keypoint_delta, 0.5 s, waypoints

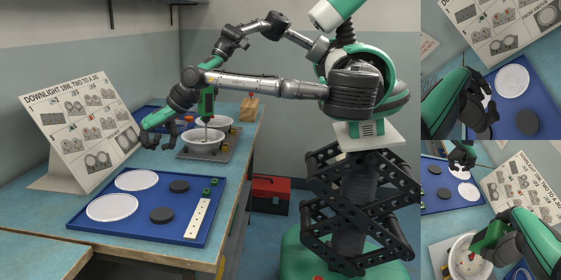R -14 244 1013, 0 100 -4, -89 -2 -45, 36, tips 15 22 124, 21 72 125, 4 73 126, -12 62 120, -27 68 109. L -133 325 756, 1 100 0, 100 -1 -6, 4, tips 17 -33 106, 18 -61 108, 7 -43 74, -10 -40 66, -21 -39 60. Base. Camera 1229, 0 36 93, 100 0 0

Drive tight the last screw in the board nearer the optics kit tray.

R500511499486499494514500508t505544480i499471490m500482494r501500500l500500500 L500500500t500500500i500500500m500500500r500500500l500500500
